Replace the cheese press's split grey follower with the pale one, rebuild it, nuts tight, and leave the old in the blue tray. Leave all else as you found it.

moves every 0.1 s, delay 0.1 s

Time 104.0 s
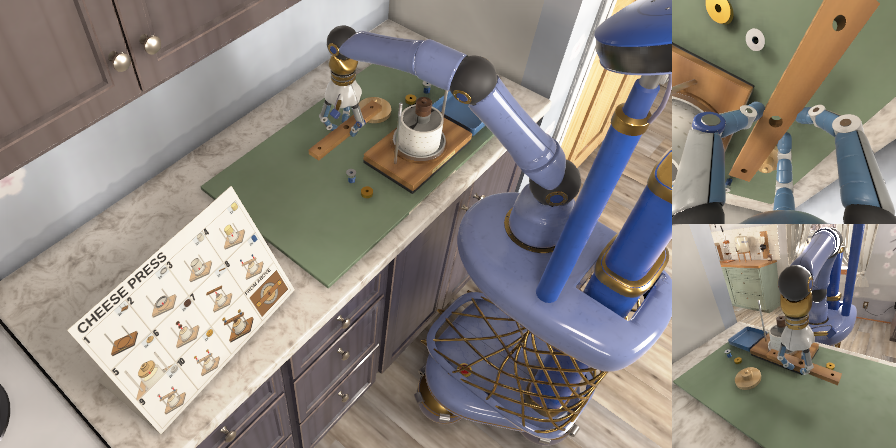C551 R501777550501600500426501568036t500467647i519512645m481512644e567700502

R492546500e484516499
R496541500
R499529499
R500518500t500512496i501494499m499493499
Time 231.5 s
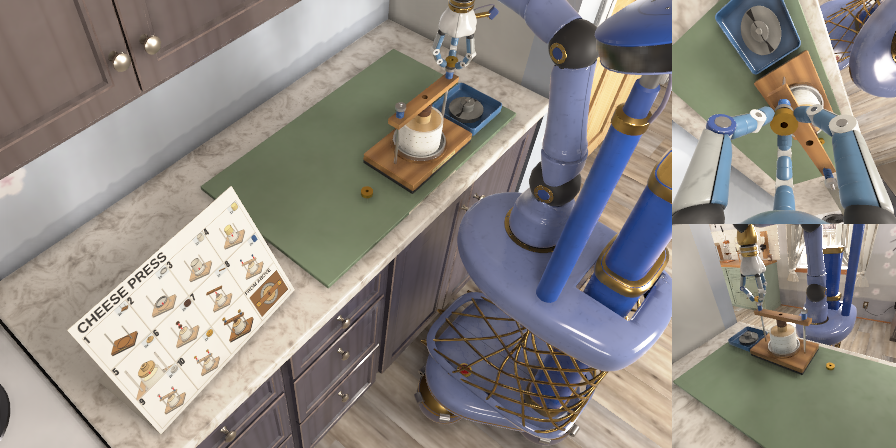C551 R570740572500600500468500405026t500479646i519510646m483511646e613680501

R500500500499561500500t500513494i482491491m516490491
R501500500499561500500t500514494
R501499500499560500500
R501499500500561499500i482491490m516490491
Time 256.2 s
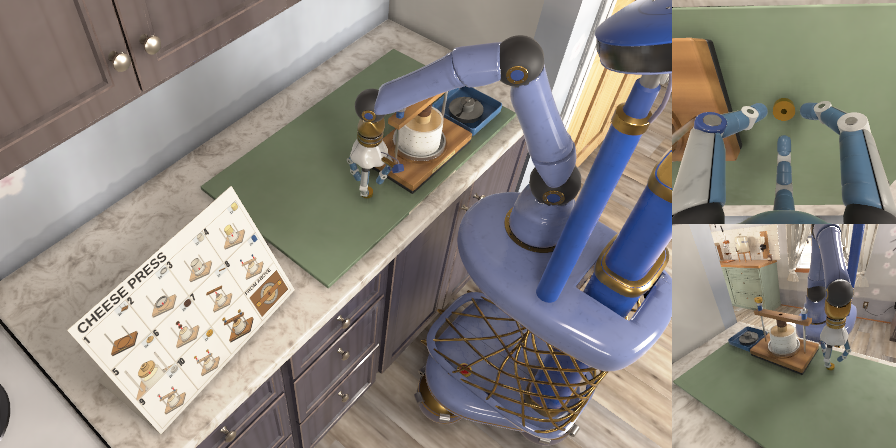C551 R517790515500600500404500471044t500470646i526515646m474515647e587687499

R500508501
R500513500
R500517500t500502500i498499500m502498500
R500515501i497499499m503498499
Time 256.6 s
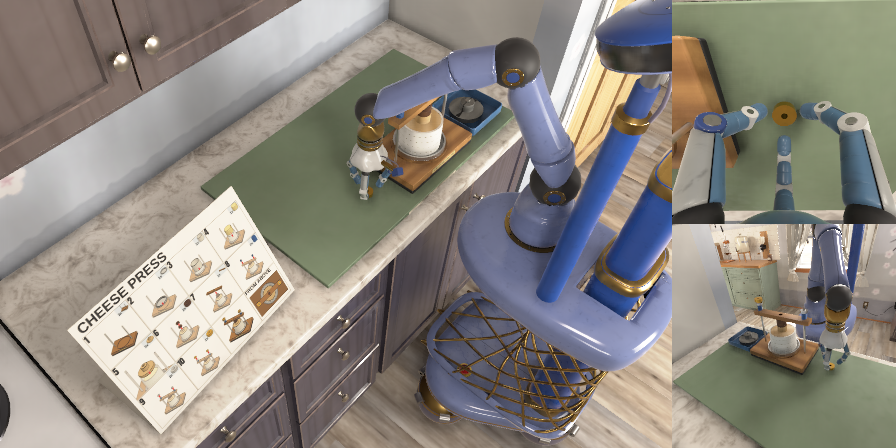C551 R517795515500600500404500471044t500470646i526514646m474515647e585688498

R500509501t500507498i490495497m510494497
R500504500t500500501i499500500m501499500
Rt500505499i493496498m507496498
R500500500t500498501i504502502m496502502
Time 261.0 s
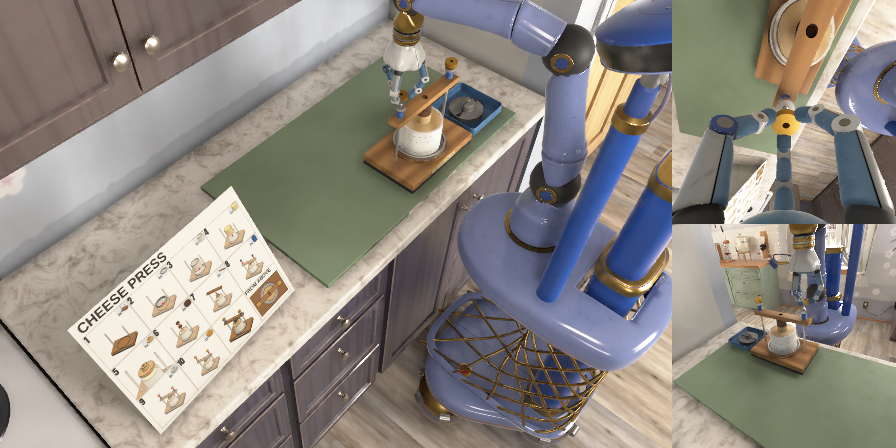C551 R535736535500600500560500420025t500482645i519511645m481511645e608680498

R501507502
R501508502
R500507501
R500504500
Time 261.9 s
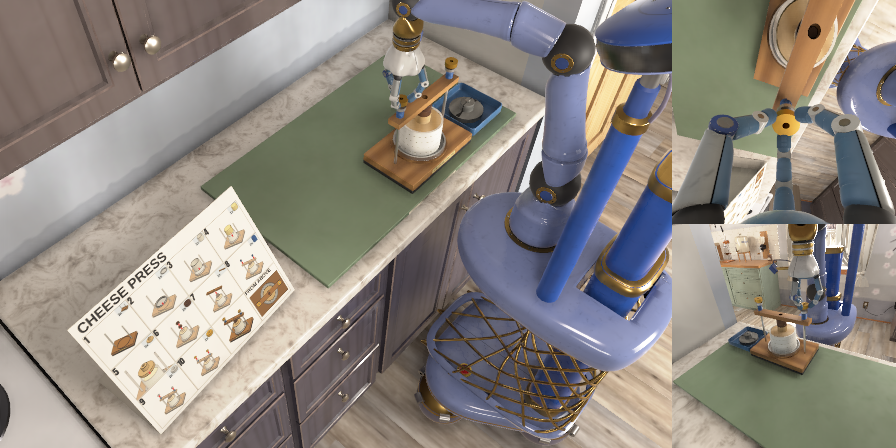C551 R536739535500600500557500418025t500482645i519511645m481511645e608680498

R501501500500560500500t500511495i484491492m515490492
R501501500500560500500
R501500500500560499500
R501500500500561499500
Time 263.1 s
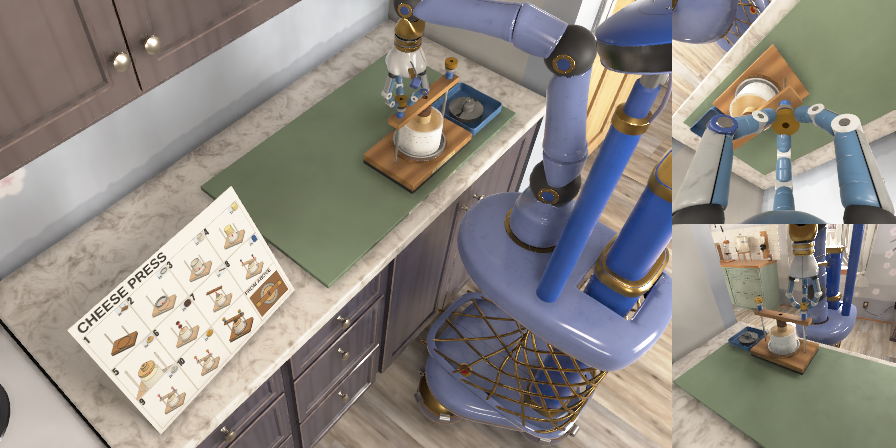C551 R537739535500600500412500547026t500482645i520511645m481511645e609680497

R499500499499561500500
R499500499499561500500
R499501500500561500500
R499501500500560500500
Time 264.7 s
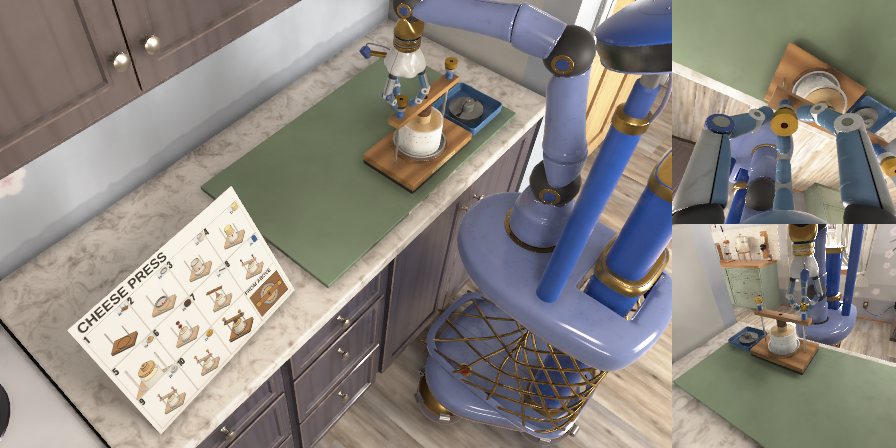C551 R536740535500600500562500578033t500477646i522512646m478512646e608680496

R500499500500440501500m501500500
R500499500500439501500
R500500500500440500500t500501500
R500500500500439500500t500498500i501500500m499500500
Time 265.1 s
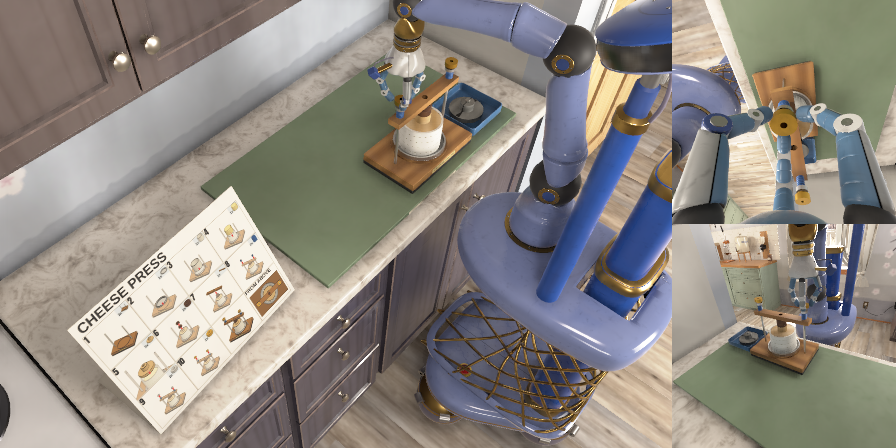C551 R536740535500600500478500598032t500477645i521512646m479512646e608680497

R500500500500440500500
R501500500500439500500t500498500
R500500500500440500500t500498501i501501501
R500500500500440500500m499501501
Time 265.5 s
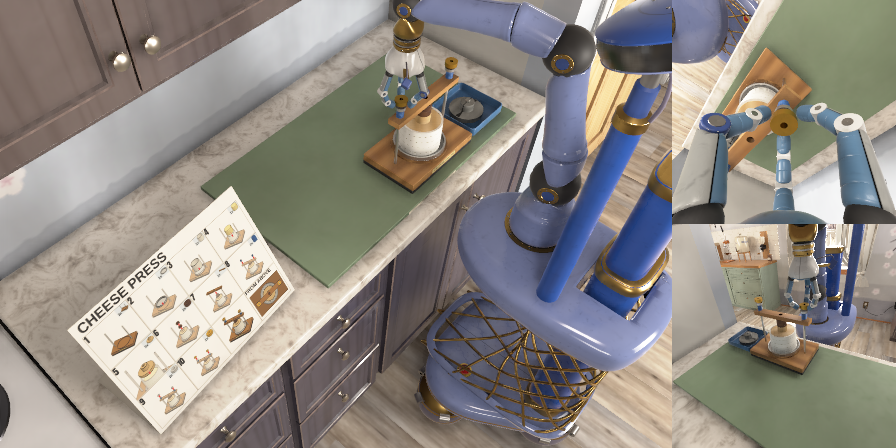C551 R536740535500600500410500543035t500475646i522512646m478512646e608680497

R500500500500440500500
R500500500500439500500i501500500
R500499500500439500500
R500499500500440500500
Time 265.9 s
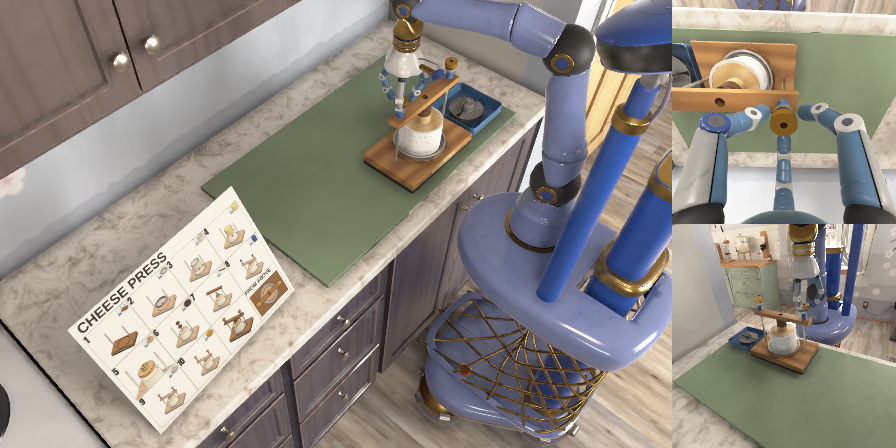C551 R536740535500600500410500457037t500473646i523513646m477513647e608680497

R500500500500440500500
R500500500500439501500
R500500500500439501500
R500500500500440500500t500502500i498499500m503498500
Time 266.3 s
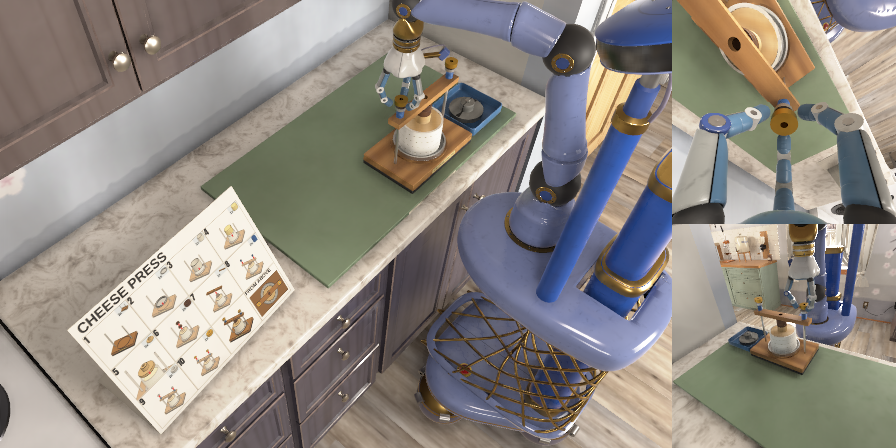C551 R536740535500600500477500403038t500473646i524513646m477513647e609680497

R500500500501440500500t500505500i496498500m505497500
R500500500500444500500
R501499500500464500500t500505500i496498500m505497500
Rt500500501i496498500m505497500
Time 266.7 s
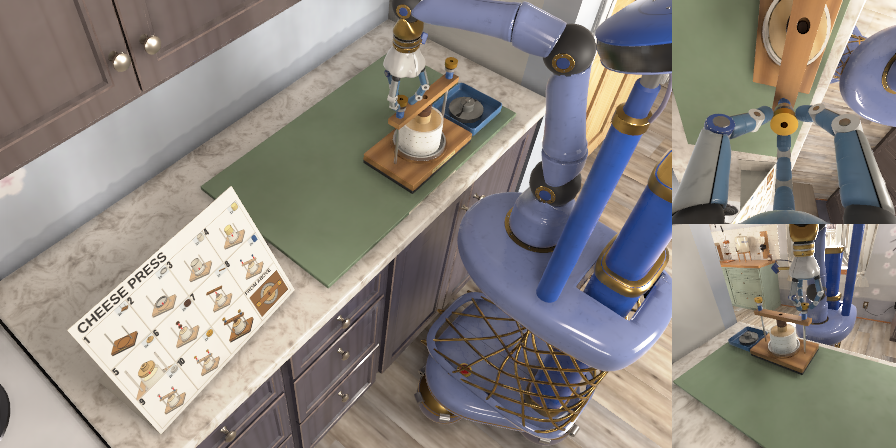C551 R536740535500600500556500417030t500477647i520512647m481511647e609680498

R500500500500498501500t500501500i499500500m502499499
R500500500t500506497i493496496m509496495
R500500501500500500500t500512495i487492493m515492492
R500500500500504500500t500515493i483489490m519490489
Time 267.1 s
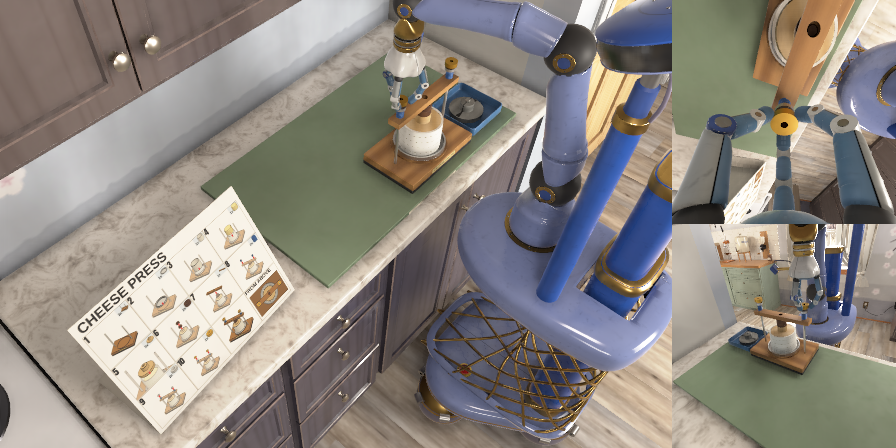C551 R536740535500600500560500420027t500479646i519511646m482510647e609680497

R500499500500525500500t500511495i486491493m516492492
R500499500500547500500t500509496i488493495m513493494
R500499500500559499500i487494494
R500499500500561499500t500511495i485493493m514490492
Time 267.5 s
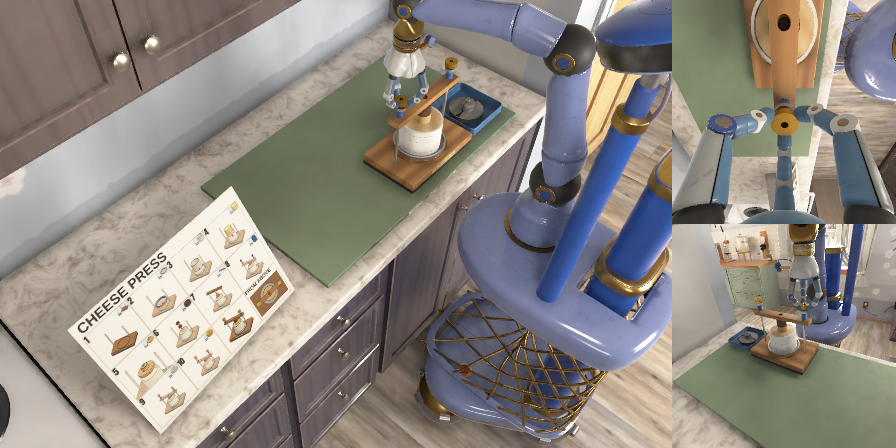C551 R536740535500600500518500402026t500479646i520510646m483511646e609680497

R500500500500561500500t500512494i483492491m516489491
R500499500500560500500t500513494i482491491m517489491
R500499500500560500500
R500499500500561500500
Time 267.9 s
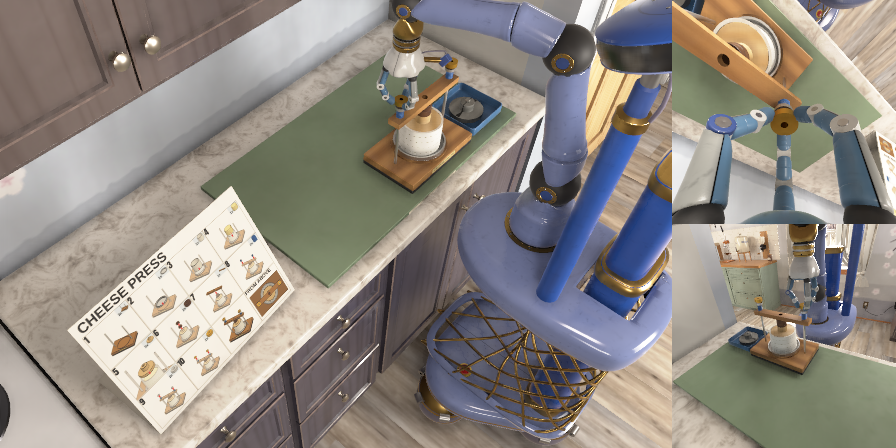C551 R536740535500600500435500424025t500479646i519510646m483510646e608680497

R500499500500561500500
R500499500499561500500
R500499500499561500500
R500499500500561500500
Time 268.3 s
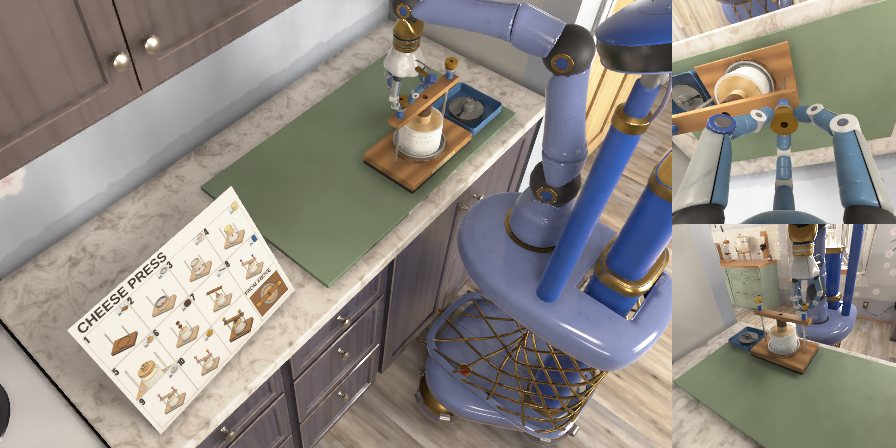C551 R536740535500600500400500504025t500479646i519510646m483510646e608680497

R500499500500560500500
R500499500500560500500
R500499500500561500500
R500499500500561500500
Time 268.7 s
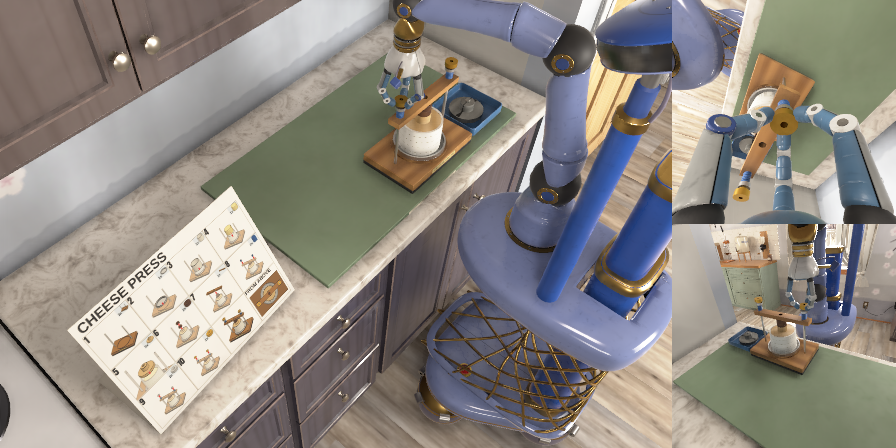C551 R536740535500600500441500580025t500479646i519510646m483510646e608680497

R500499500500561500500
R500499500500560500500
R500499500500560500500
R500499500500561500500
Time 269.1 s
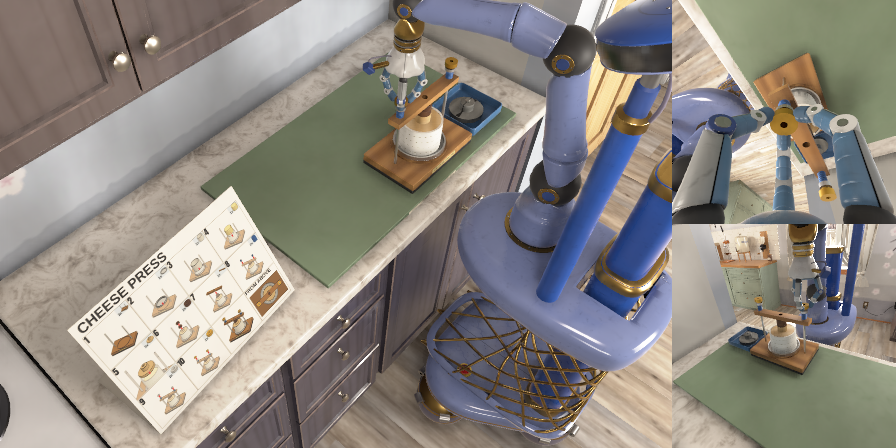C551 R536740535500600500526500597025t500479646i519510646m483510647e609680497

R499500500500561500500
R499500500500561500500t500510496i487494494m513492493
R500499500500560500500t500503499i496498498m505497498
R500499500500553500500t500499500i501500500m499500500
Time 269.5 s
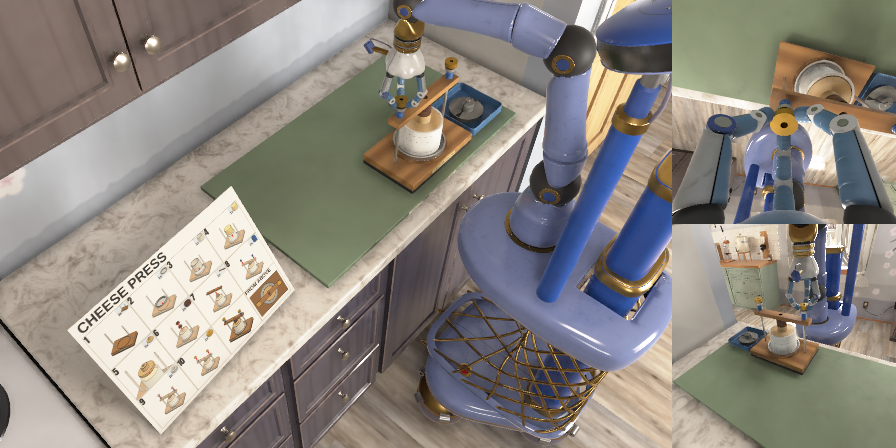C551 R536740535500600500592500540026t500479646i519510646m482510647e608680496

R500500500500511500500t500499500i501500500m499500500
R500500501500466500500t500498500i501501500m499501500
R499500501500444500500t500498500i502501500m499501500
R500500500500440500500t500497500i503501500m498502500
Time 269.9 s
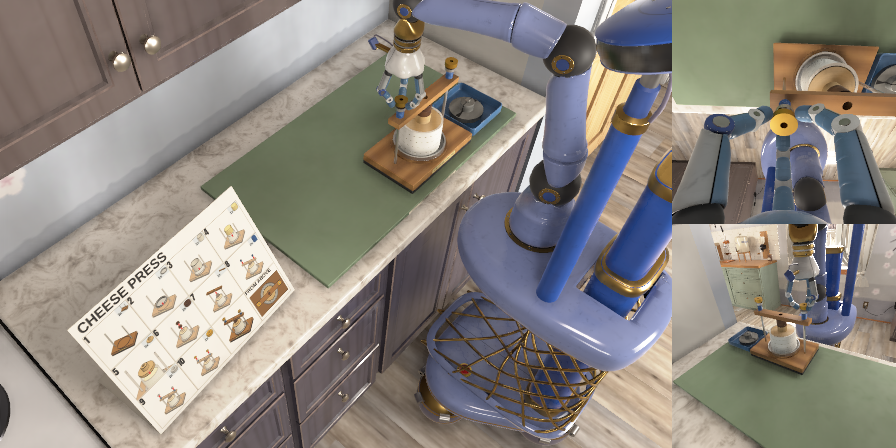C551 R536740535500600500590500543031t500476647i521511646m480511647e608680496

R500500500500439501500i502501500m498502499
R500499500500440501500
R500499500500439500500m498502500
R500500500500439500500
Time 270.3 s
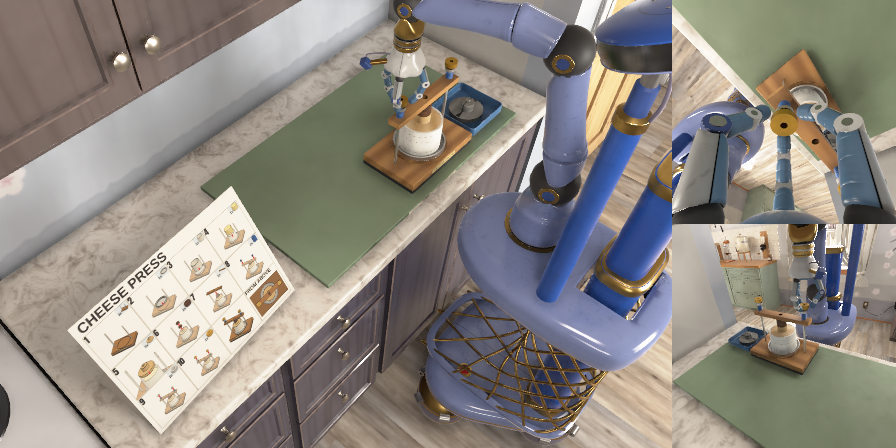C551 R536740535500600500523500597036t500474647i523512646m478513646e609680497

R500500501500439500500i500501500
R500500500500440500500t500499500
R500500500500440500500
R500500500500440500500
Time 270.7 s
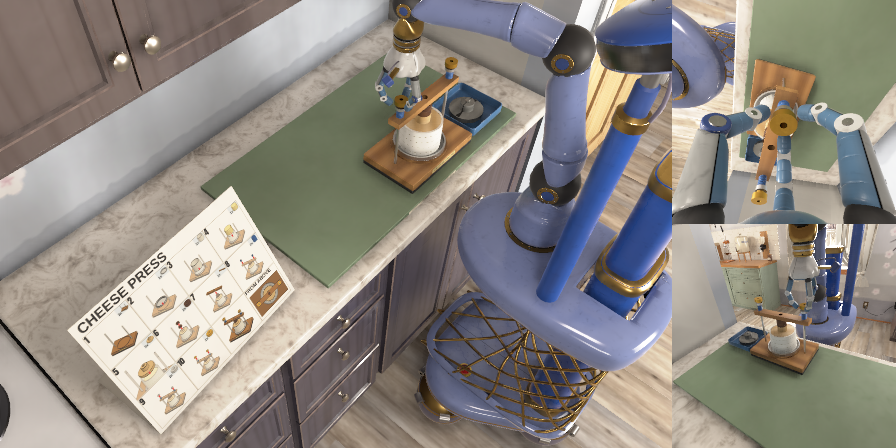C551 R536740535500600500438500578037t500473647i523513646m477514647e608680497

R500500500500440500500i501500500
R500500500500439500500
R500499500500440500500
R500499500500440500500
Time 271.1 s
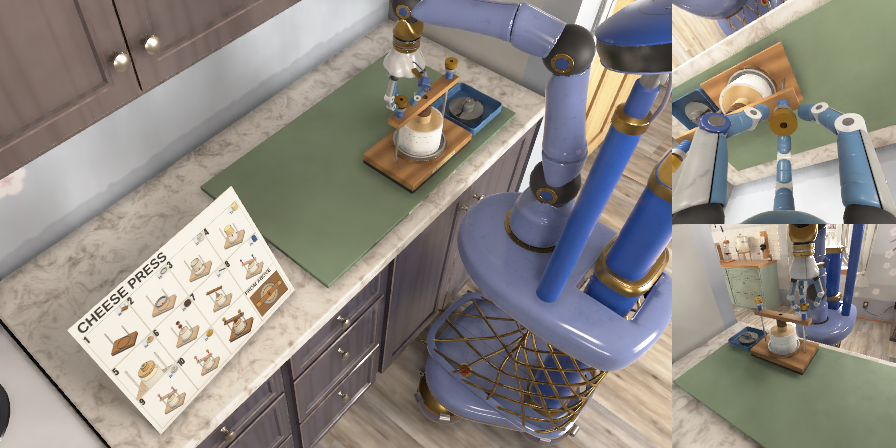C551 R536740535500600500400500501038t500473647i523513646m477514647e608680497

R500500500500439500500
R500500500500440500500
R500500500500440500500
R501500500500439500500
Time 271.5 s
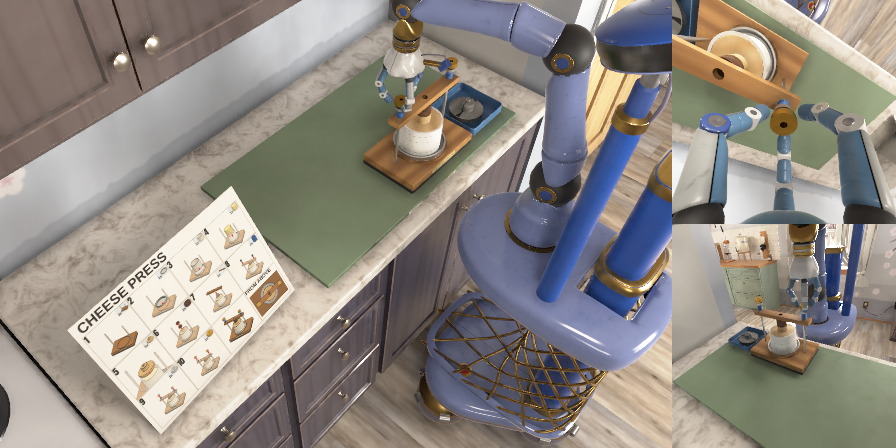C551 R536740535500600500437500422038t500473647i524513646m477514647e608680498

R501500500500439500500
R500499500500439501500t500503500i498499500m503498500
R500499500500440501500t500505500i496498500m505497500
R500500500500444500500t500505500
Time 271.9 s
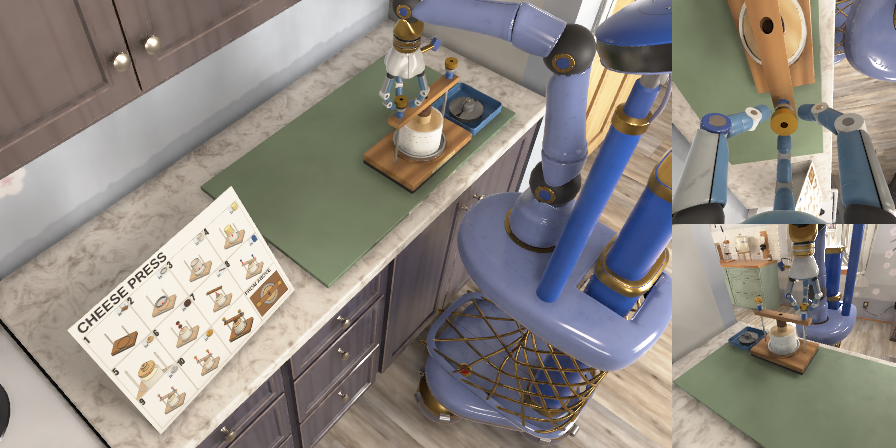C551 R536740535500600500521500402036t500474647i523513646m478513647e609680498

R500500500500464500500t500505500i496498500m505497500
Rt500503500i496498500m505497500
R501500500500498500500t500502499i497498499m504498498
R500500500t500508496i491494495m511494494
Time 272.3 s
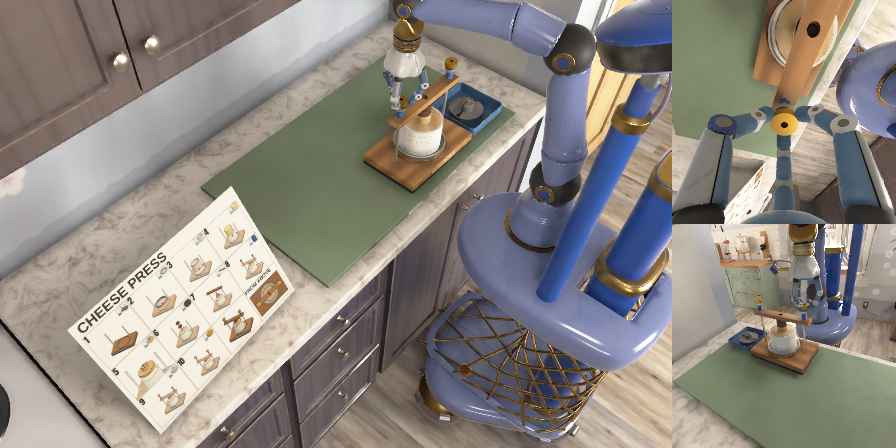C551 R536740535500600500560500420028t500478647i519512647m481510648e609680498

Rt500513494i485491492m517491490
R500500500501505500500t500515494i483490491m519490490
R500499500501525500500t500514494i484490491
R500499500500547500500t500513494
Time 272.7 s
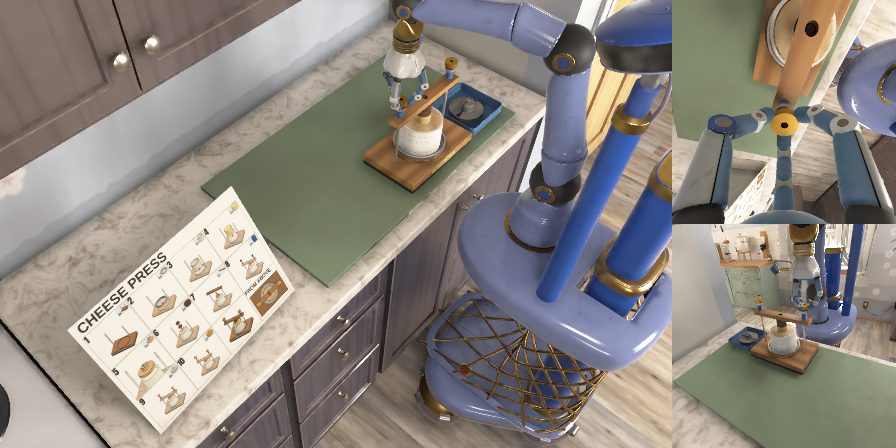C551 R536740535500600501555500416026t500480646i519510646m483510646e609680498

R500499500500558500500i483491491m517490490
R500499500500560500500
R500499500500561500500
R500499500500561500500
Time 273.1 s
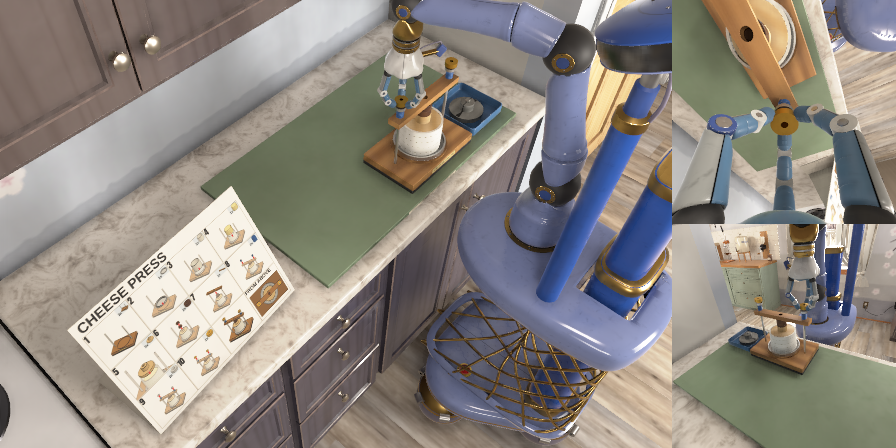C551 R536740535500600501474501404025t500479646i519510646m483510646e609680498

R500499500500560500500
R500499500500560500500
R500499500500561500500m516489491
R500499500500561500500
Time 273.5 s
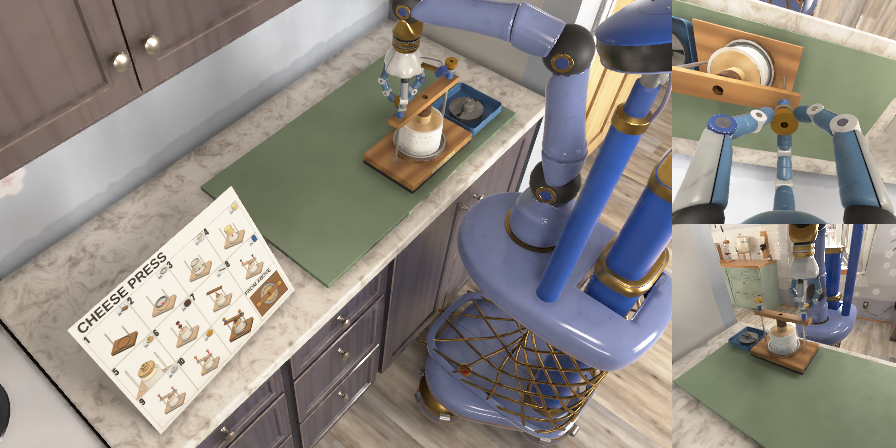C551 R536740535501600500408501460025t500479646i519510646m483510646e608680498

R500499500500560500500
R500499500500561500500
R500499500500561500500
R500499500500561501500
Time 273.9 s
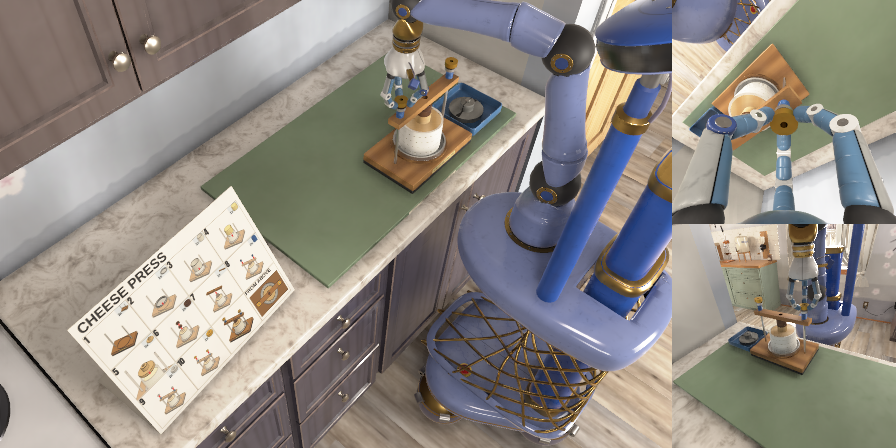C551 R536740535501600500412501547026t500479646i519510646m483510646e608680497

R500499500500560501500
R500499500500560500500
R500499500500561500500
R500499500500561500500
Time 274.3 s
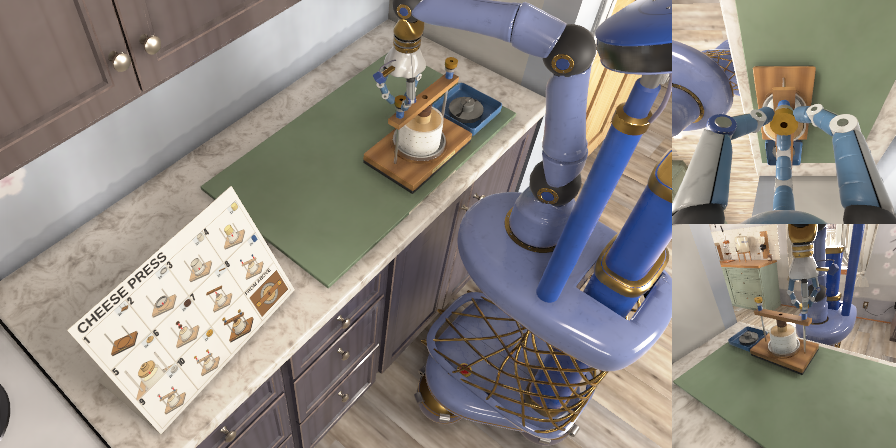C551 R536740535500600500481500598026t500479646i519510646m483509646e608680497

R500499500500560500500
R500499500500560500500
R500499500500561500500
R500499500500561500500t500511495i487494494m513493493
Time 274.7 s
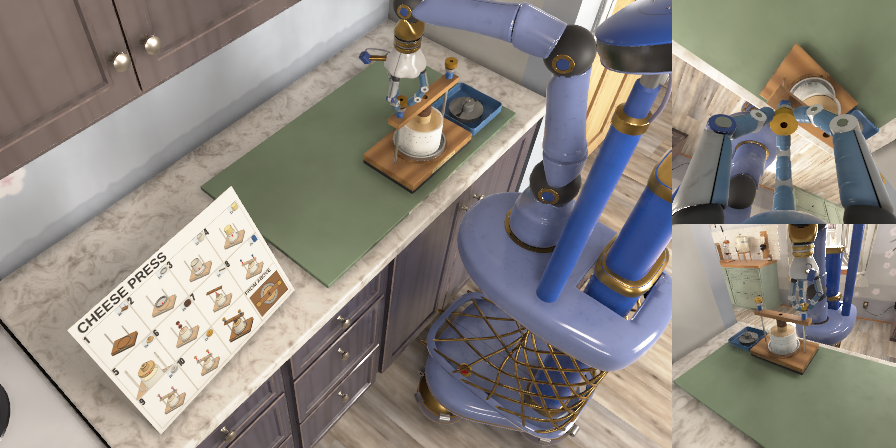C551 R536740535500600500565500576026t500479646i519510646m483510646e609680497

R500499500500560500500t500504498i496498498m504497498
R500499500500552500500t500499500i501500500m499500500
R500500500500511500500t500498500i501500500m499500500
R499500501500467500500t500498500i501501500m499500500
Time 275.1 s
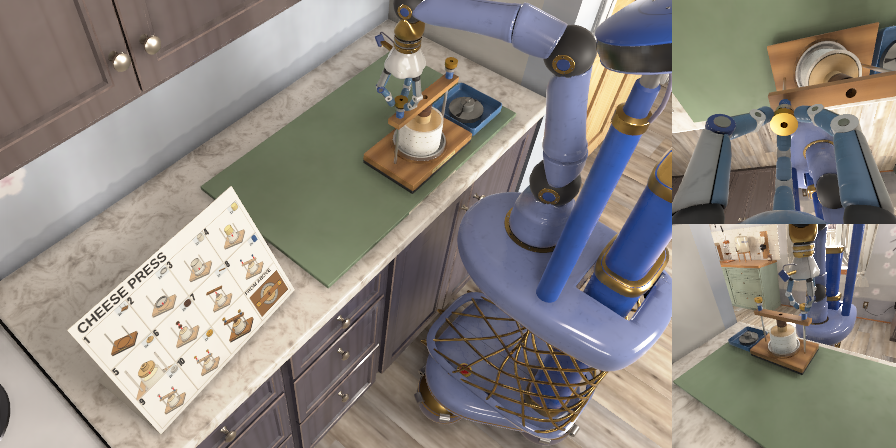C551 R536740535499600500600501510029t500478647i520511646m481511647e609680496

R499500501500444500500t500498500i502501500m498501500
R500500500500440500500t500497500i503501500m498502500
R501500500500439500500i502501500m499502499
R500500500500439500500m498502500
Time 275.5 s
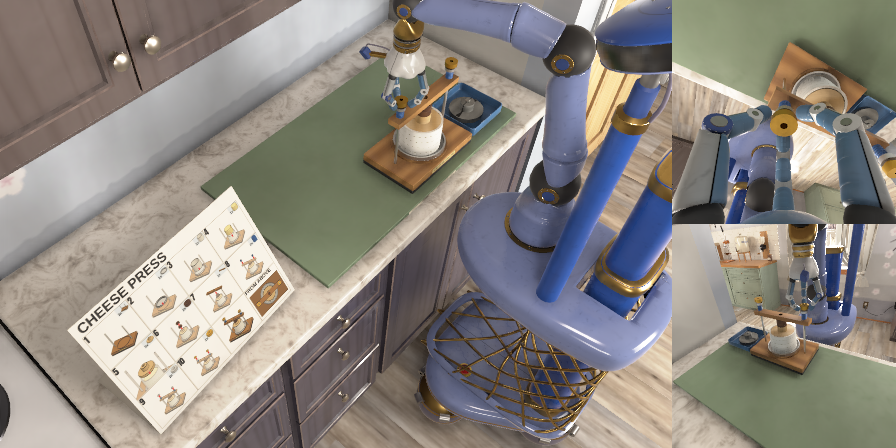C551 R536740535500600500563500578034t500475647i522512646m479511647e608680497

R500500500500439501500
R500499500500440501500i500501500
R500499500500439500500t500499500
R500500500500440500500i501501500
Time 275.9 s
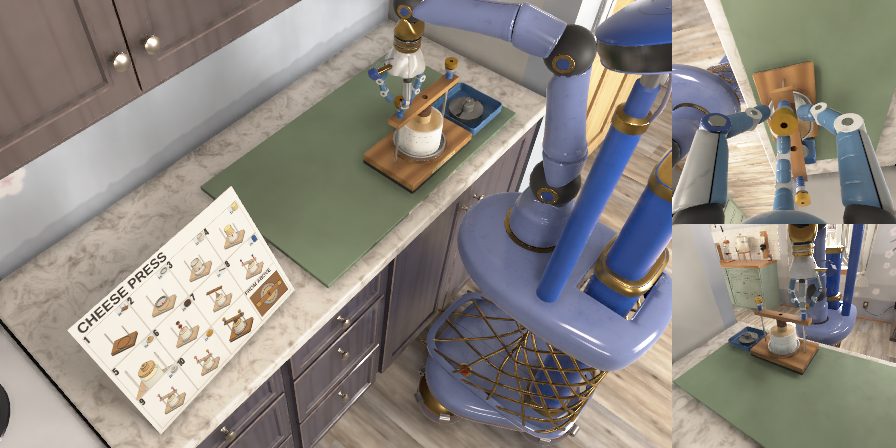C551 R536740535499600500478500598037t500474647i523513646m477513647e609680497

R500500500500440500500
R500500500500440500500
R500500500500440500500
R500500500500440500500
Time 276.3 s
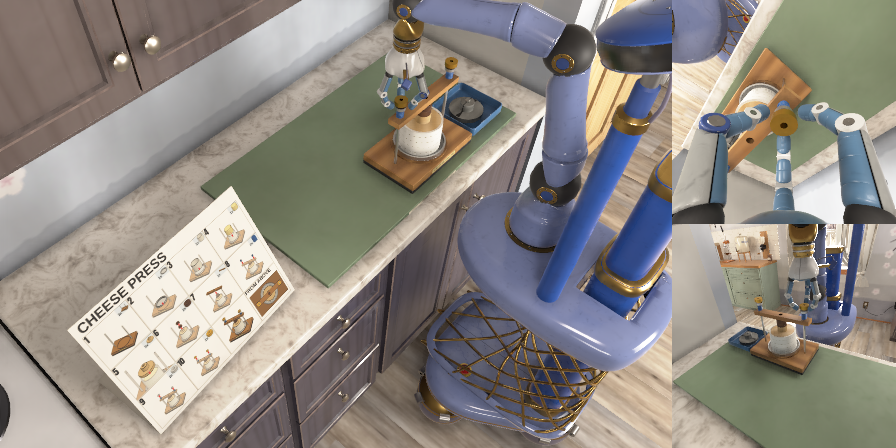C551 R536740535500600500410500544038t500473647i523514646m477513647e608680497

R500499500500439500500
R500500500500439500500
R500500500500440500500
R500499500500440500500
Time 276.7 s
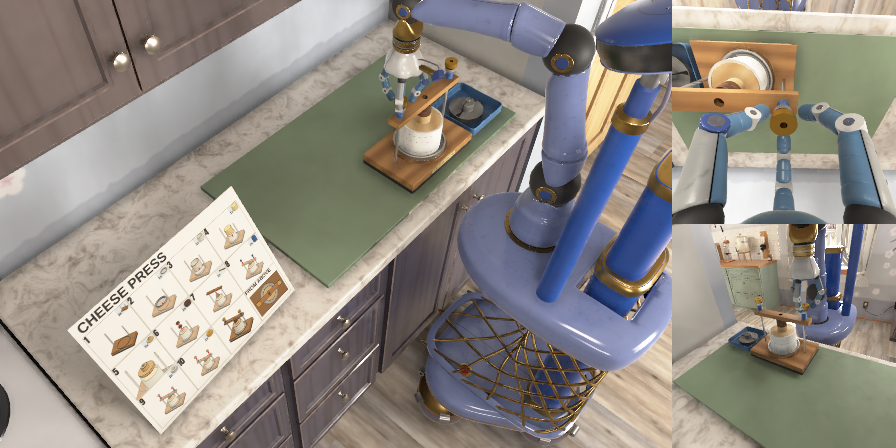C551 R536740535501600500410500457038t500473647i524514646m477513647e608680498

R500499500500440500500
R500500500500440501500
R500500500500439501500
R501500500500440500500t500503500i498499500m503499500
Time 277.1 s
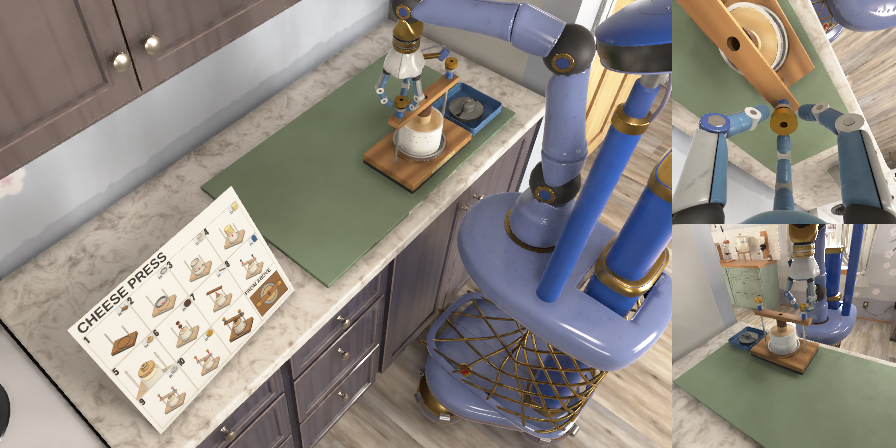C551 R536740535500600500478500403038t500473647i524514646m477513647e609680498

R500500500501440500500t500505500i496498500m505498500
R500500500500443501500t500505500m505497500
R501500500500464500500t500505500i496498500m505497500
R500500500t500505500i496498500m505497500
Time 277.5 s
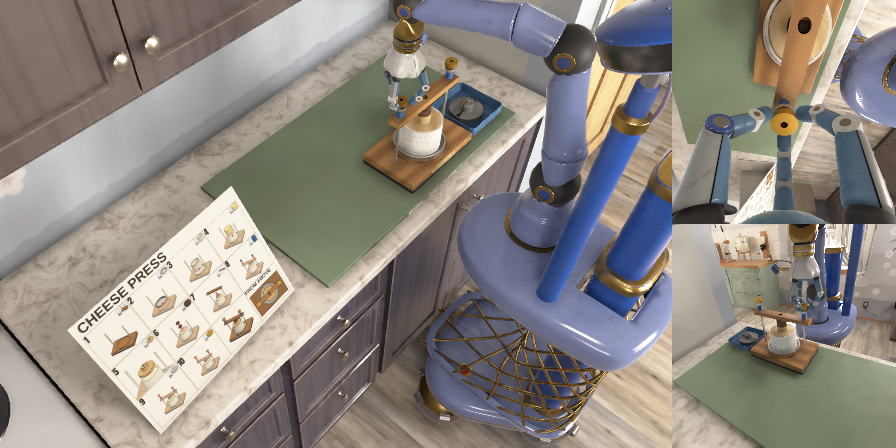C551 R536740535500600500557500418030t500477647i520512646m481511647e609680498

Rt500499500i496498500m501500499
R500500500t500503498i497498498m506497497
R500500500500504500500t500509496i490494495m512493494
R500500500500525500500t500512495i488493494m515492493
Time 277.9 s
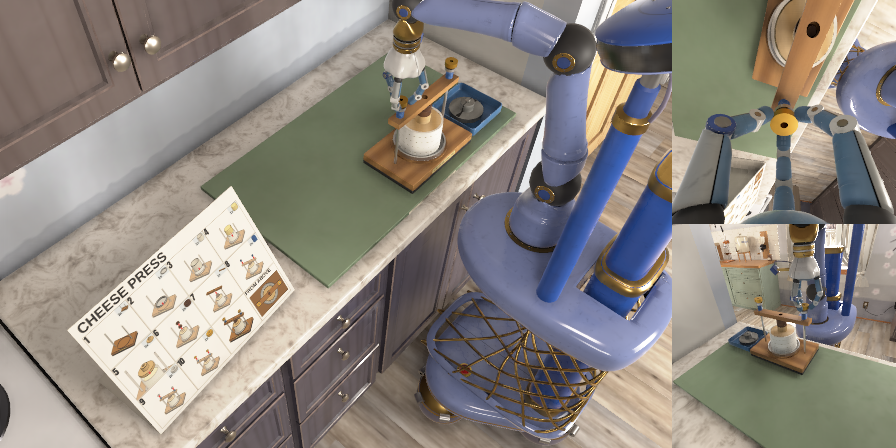C551 R536740535500600500560500420028t500478647i519511646m481510647e609680498

R500500501500547500500
R500499501500558500500i487493494m514491493
R500499500500560500500t500512495i485492493m515490492
R500500500500561500500t500513494i483491491m517489490
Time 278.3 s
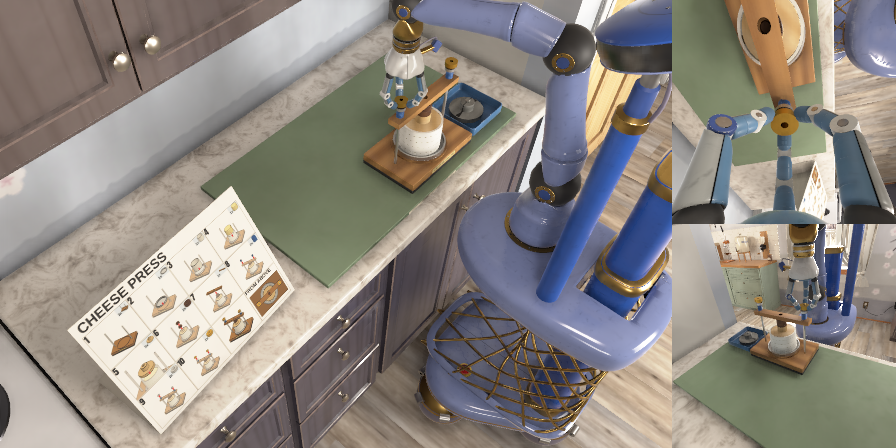C551 R536740535500600500496500400026t500479646i519510646m483511647e609680498

R501500500500561500500t500514494i482491491m517488490
R501499500500561500500
R500499500500561500500
R500499500500560500500
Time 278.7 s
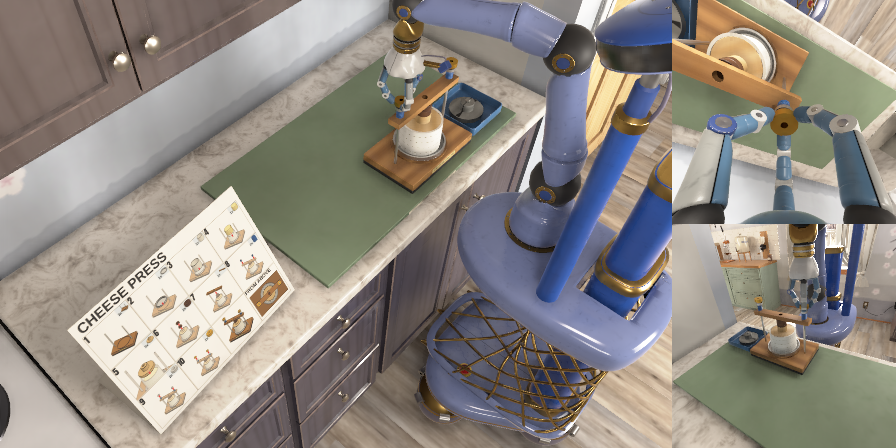C551 R536740535500600500419500441025t500479646i519510646m483510647e609680497

R501499500500560500500
R501499500499561500500
R500499500499560500500
R500499500500561500500
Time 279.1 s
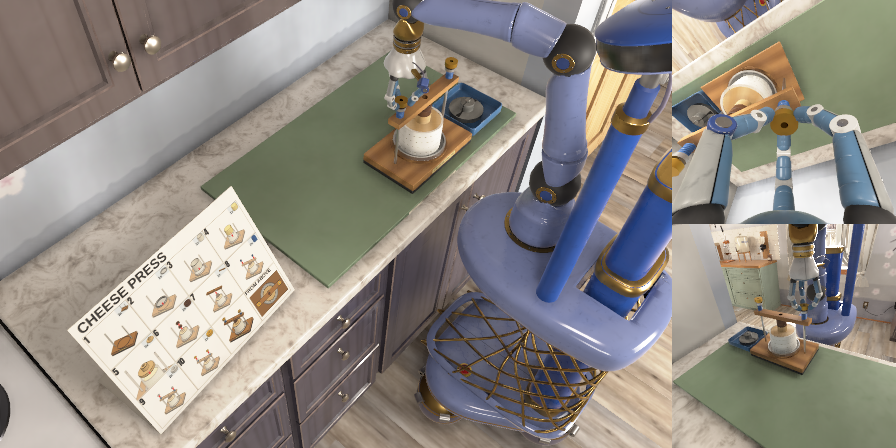C551 R536740535500600500403500526025t500479646i519510646m483510647e609680497

R500499499500561500500
R500499499500560500500
R500499500500561500500
R500499500500561500500
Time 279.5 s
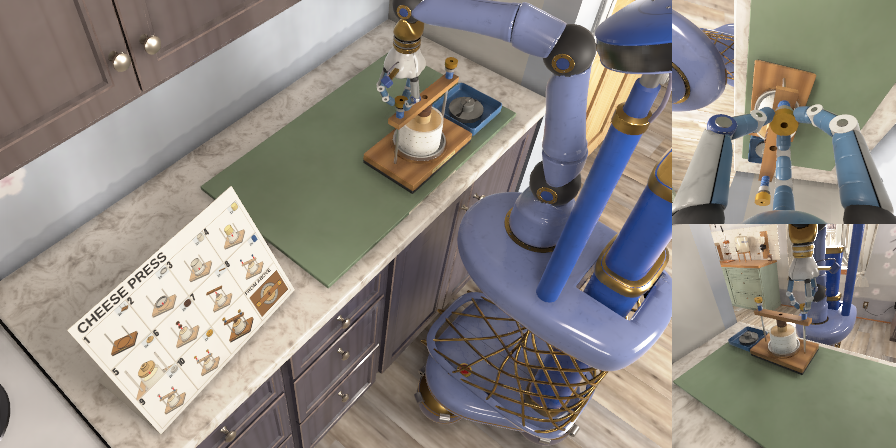C551 R536740535500600500460500592025t500479646i518510646m482510647e609680497

R500499500500561500500
R499500500500561500500
R499499500500561500500
R499499500500560500500
